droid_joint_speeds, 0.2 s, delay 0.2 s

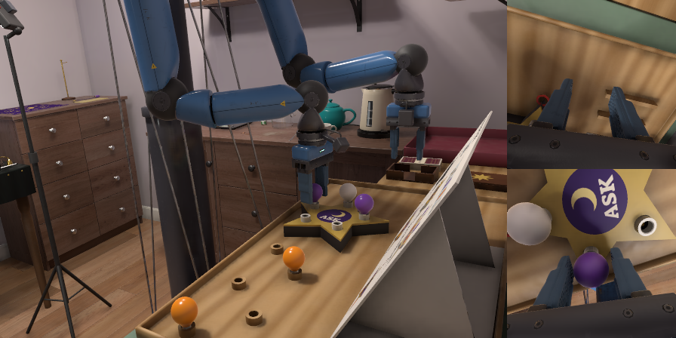R joints -31 -3 97 0 -93 -142, 369 -43 70, 0 0 -100, -13 -99 0, 49. L joints -6 13 87 0 -101 -75, 516 165 128, 0 -1 -100, 99 15 0, 48. Torso joints 831. Base. Camera 821 -860 417, -58 76 -29, 81 59 -7

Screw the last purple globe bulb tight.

[-0.01, 0.00, 0.00, 0.00, 0.00, -0.14, 0.52, 0.00, 0.00, 0.00, 0.00, 0.00, 0.00, 0.49, 0.000, 0.000, 0.000, 0.00]
